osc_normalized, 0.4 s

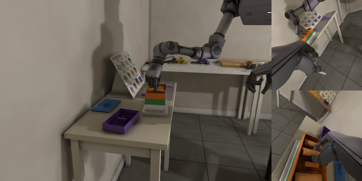R 588 -157 124, -5 -9 -99, 75 66 -10, 5, tips 15 32 124, 22 61 125, 5 45 64, -12 42 58, -27 39 53. L 281 219 189, 0 -1 -100, -46 89 -1, 21, tips 15 -29 124, 22 -65 126, 5 -65 125, -11 -40 66, -27 -38 59. Base. Camera 1110 851 455, -36 -89 -29, -93 37 0

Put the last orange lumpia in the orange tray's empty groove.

[0.001, 0.000, -0.039, 0.000, 0.000, 0.000, 1.00, 0.000, 0.000, 0.000, -0.001, 0.011, 0.005, 0.000, 0.000, 0.000, 0.000, 0.000, 0.000, 0.000, 0.000, 0.000, 0.000, 0.000, 0.000, 0.000, 0.000, 0.000, 0.57, 0.000, 0.000, 0.000, 0.000, 0.000, 0.000, 0.000, 0.000, 0.000, 0.000, 0.000, 0.000, 0.000, 0.000, 0.000, 0.000, 0.000, 0.000]
